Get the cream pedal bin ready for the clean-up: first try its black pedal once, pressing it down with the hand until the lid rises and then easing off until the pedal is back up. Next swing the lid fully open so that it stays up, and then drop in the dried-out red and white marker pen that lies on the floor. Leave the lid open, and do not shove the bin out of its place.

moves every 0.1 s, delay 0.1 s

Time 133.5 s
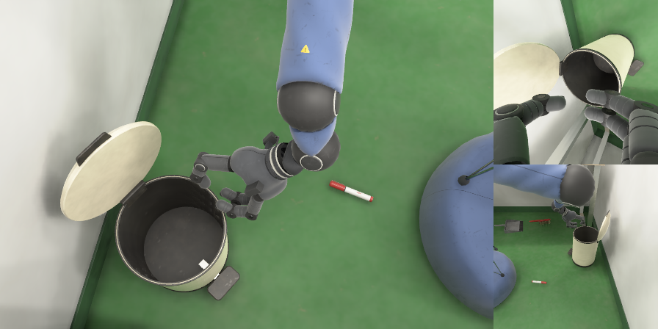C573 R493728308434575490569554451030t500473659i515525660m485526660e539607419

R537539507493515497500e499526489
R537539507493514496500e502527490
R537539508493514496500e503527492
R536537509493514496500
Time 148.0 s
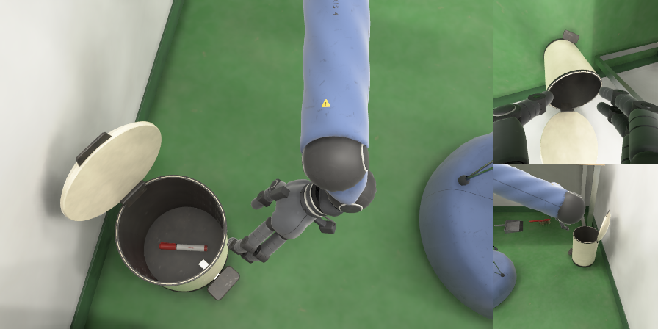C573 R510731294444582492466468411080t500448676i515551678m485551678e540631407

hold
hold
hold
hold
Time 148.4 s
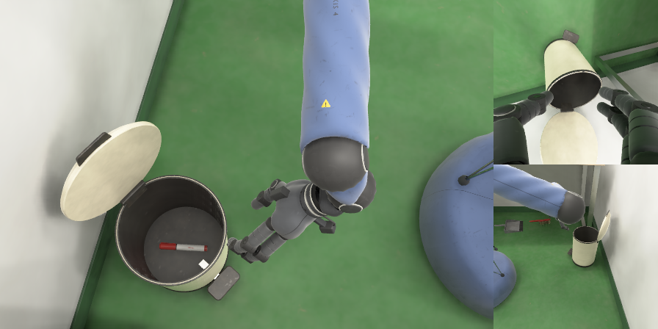C573 R510731293444582492466468411080t500448676i515551678m485551678e540631406

hold
hold
hold
hold
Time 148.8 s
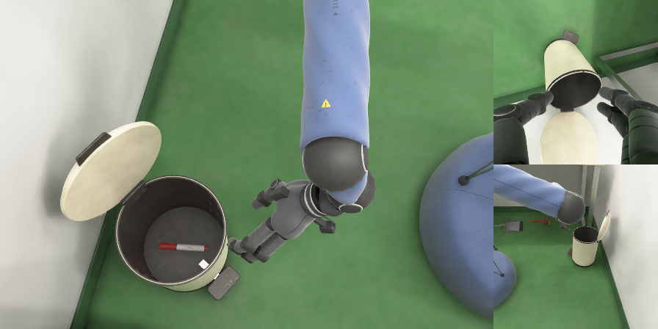C573 R510731293444582492466468411080t500448676i515551678m485551678e540631406

done
